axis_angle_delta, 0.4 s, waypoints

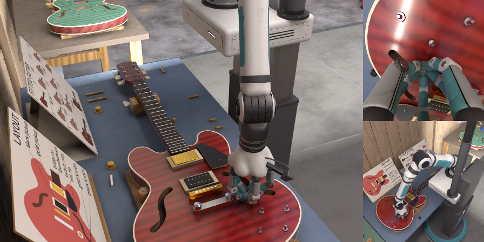R 232 498 80, 0 0 -100, 86 -51 0, 16, tips 0 -16 147, 16 -5 146, 9 13 147, -10 13 147, -15 -5 147. Base. Camera 634 1133 802, -29 -78 -56, -93 36 -3

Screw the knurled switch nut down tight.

position: 0.0 0.0 0.0; rotation: 0.00 0.00 -1.00 41.7; gripper: 0.1; thumb: 0.0 0.6 -0.3; index: -0.4 0.3 -0.2; middle: -0.5 -0.4 -0.3; ring: 0.3 -0.7 -0.3; little: 0.5 0.1 -0.3
base: 0.0 0.0 0.0
